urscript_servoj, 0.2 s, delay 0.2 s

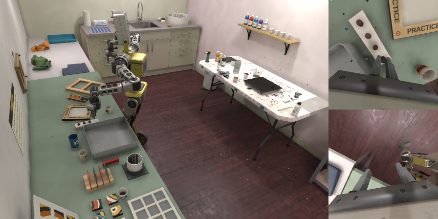R joints 122 82 -123 129 -87 86 -36, 320 -320 122, 0 0 -100, -99 13 0, 70. L joints 92 138 -98 113 90 -77 -31, 120 572 79, 14 -1 -99, -10 -100 0, 14. Torso joints 433. Base. Camera -581 1846 1097, 11 -82 -56, -98 -18 6
servoj([2.1248, 1.4231, -2.1450, 2.2575, -1.5270, 1.5023, -0.6340]) # right
rq_move(92) # right
servoj([1.5985, 2.4158, -1.7166, 1.9706, 1.5724, -1.3390, -0.5478]) # left
rq_move(222) # left
set_torso([0.433])
set_base([0.000, 0.000, 0.0000])

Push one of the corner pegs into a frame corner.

servoj([2.1226, 1.4237, -2.1471, 2.2578, -1.5301, 1.4998, -0.6341]) # right
servoj([1.6009, 2.1853, -1.6497, 2.0615, 1.5589, -1.3943, -0.2231]) # left
rq_move(254) # left
set_torso([0.434])
